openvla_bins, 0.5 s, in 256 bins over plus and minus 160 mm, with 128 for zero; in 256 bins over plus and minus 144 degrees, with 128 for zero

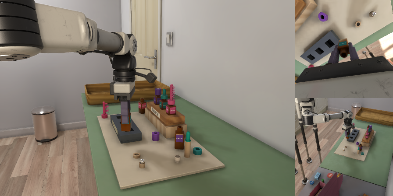R -68 62 700, 0 96 27, -8 27 -96, 29. Base. Camera 355, 0 -96 -27

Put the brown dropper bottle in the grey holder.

114 104 209 128 112 123 53 128 128 128
